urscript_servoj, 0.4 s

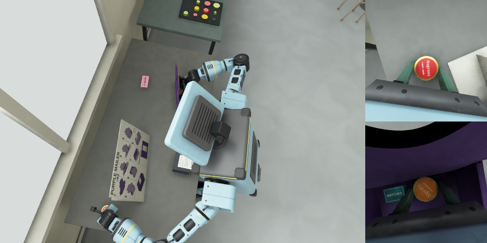R joints 117 105 -113 127 71 -51 11, 349 -470 25, 33 9 -94, 27 -96 0, 67. L joints 102 58 -87 79 86 -58 -6, 611 410 22, 30 -15 -94, -44 -90 0, 57. Torso joints 390. Base. Camera 304 382 1464, -1 -40 -92, -98 -19 9
servoj([2.0352, 1.8318, -1.9736, 2.2111, 1.2439, -0.8831, 0.1872]) # right
rq_move(101) # right
servoj([1.7805, 1.0199, -1.5223, 1.3779, 1.4962, -1.0197, -0.1035]) # left
rq_move(124) # left
set_torso([0.390])
set_base([0.000, 0.000, 0.0000])

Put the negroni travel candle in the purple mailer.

servoj([2.1088, 1.9116, -1.8038, 2.2803, 1.3944, -1.0930, 0.1226]) # right
servoj([1.8809, 1.1229, -1.4716, 1.4906, 1.4887, -1.1587, 0.0293]) # left
rq_move(135) # left
